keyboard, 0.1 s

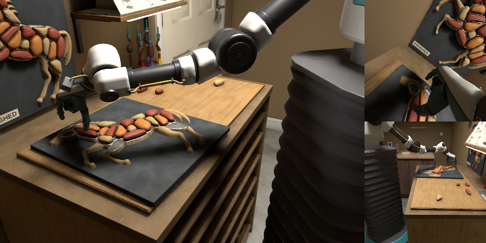R -310 400 753, -11 99 5, -87 -13 47, 50, tips 14 3 124, 15 92 125, 6 44 74, -10 40 66, -22 39 59. Base. Camera 471, -1 47 88, 100 1 0

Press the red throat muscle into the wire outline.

> a1 r5 z4
